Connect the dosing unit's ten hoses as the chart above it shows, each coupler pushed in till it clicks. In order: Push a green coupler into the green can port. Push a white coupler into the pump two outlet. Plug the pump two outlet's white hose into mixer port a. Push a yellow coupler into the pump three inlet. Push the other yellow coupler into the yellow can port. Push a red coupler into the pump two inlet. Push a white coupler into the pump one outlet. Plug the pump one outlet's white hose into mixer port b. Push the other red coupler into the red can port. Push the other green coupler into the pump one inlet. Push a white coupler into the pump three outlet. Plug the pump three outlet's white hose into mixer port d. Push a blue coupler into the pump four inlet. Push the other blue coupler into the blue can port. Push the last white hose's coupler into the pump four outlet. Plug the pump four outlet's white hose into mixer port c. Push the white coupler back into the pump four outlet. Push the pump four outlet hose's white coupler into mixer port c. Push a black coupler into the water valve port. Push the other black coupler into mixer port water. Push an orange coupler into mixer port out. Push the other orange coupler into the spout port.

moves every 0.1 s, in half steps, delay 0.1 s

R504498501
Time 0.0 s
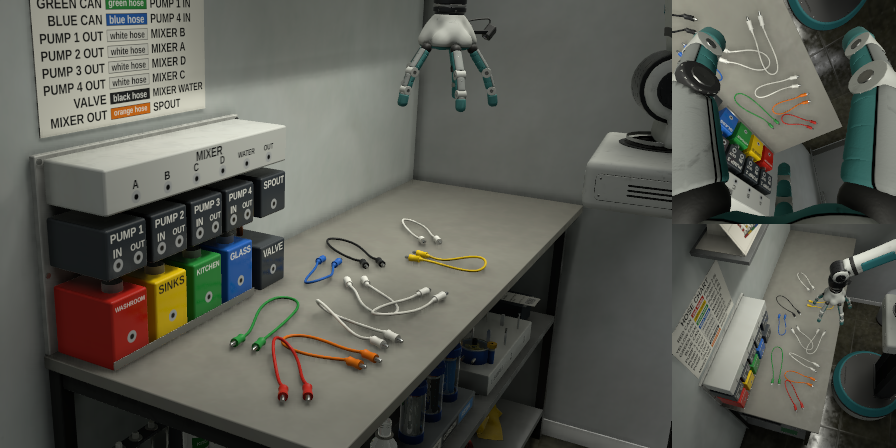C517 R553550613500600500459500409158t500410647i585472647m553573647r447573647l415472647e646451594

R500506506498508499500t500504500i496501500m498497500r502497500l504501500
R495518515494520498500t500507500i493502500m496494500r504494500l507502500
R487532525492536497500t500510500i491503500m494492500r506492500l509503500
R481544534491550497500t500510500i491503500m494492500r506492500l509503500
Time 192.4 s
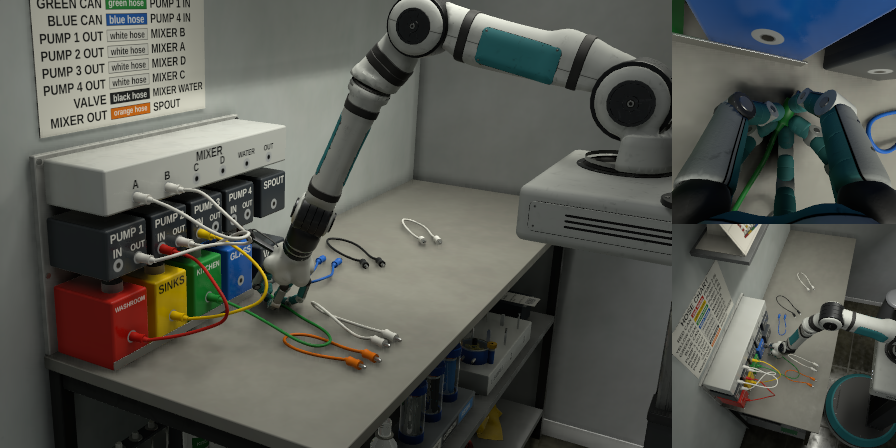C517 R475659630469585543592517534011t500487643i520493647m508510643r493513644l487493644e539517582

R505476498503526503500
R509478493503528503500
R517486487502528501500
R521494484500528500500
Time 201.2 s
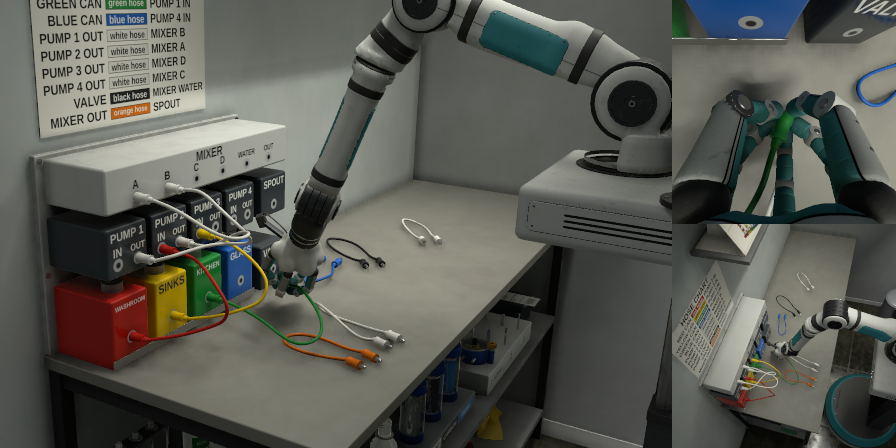C517 R481650624475585547597521514012t500485644i517495645m507511643r493511643l488494643e540507577

hold
hold
hold
R504518501
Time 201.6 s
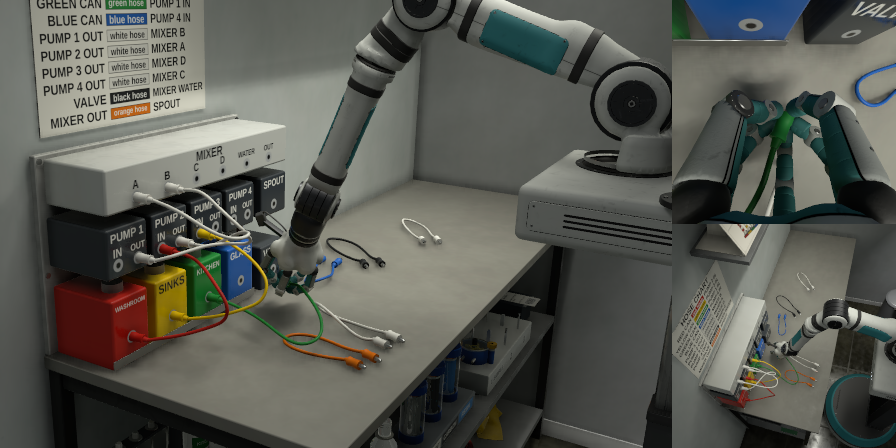C517 R480650624475585547597521514012t500485644i517495645m507511643r493511643l488494643e540506576

R504538501
R504544501
R502536501t500507496i487504492m494491494r505491494l510505494
R503520499t500502499i495501498m498497498r502497498l504502498
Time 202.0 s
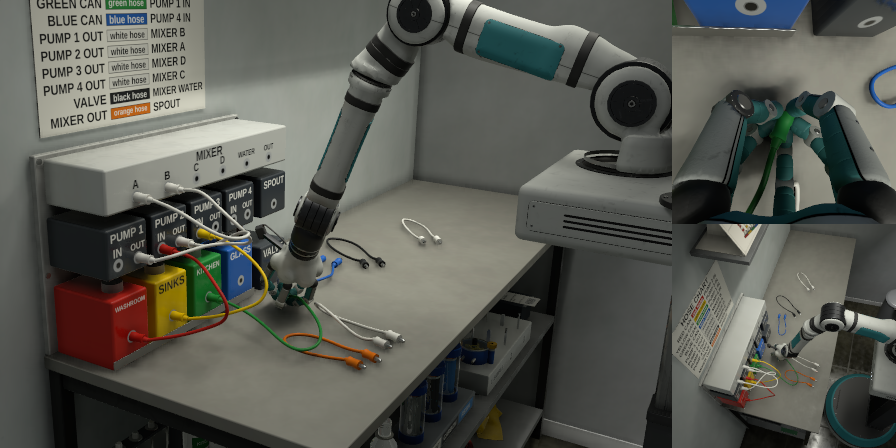C517 R480658624475585547597521514012t500485644i517495645m507511643r493511643l488494643e538512577

Rt500499500i501500500m500501500r500501500l499500500
R504498501
Rt500499500m501500500r499500500
Ri501500500m501500500r499500500l500500499
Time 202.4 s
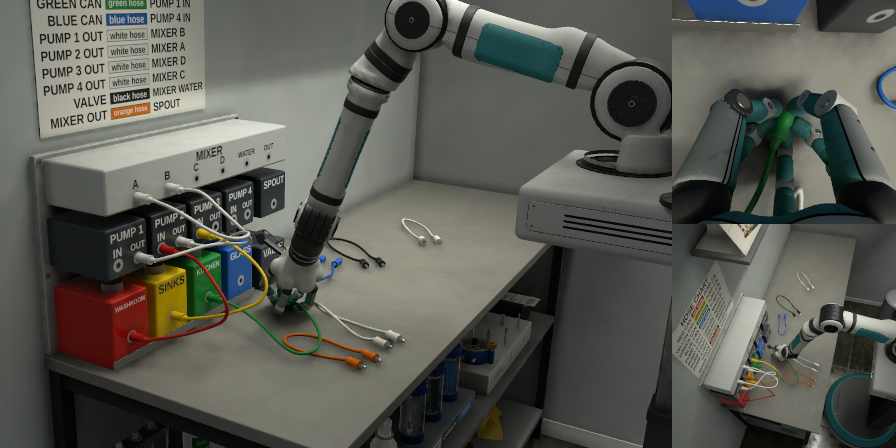C517 R480660624475585547597521514015t500483644i518494645m508513644r493512643l486493644e537515578

Rt500497500i503499500m502502500r498502500l497499500
Rt500491500i508497500m506508501r493508501l491498501
Rt500489501i510496501m507509502r490512503l486497502
R503500499t500492502i509497501m506508502r488514504l484497503
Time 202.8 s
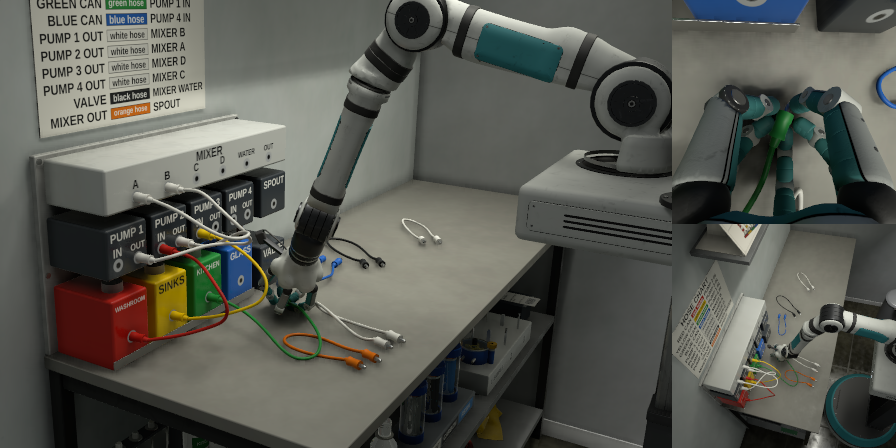C517 R480659624475585547597521514025t500477645i523493645m512517644r491515642l483492643e538514578

Ri504499501m504505502r488514505l484498504
Ri500500501r487514505l485499504
Rr487514506l485499505
Ri499500500r487514506l485499505
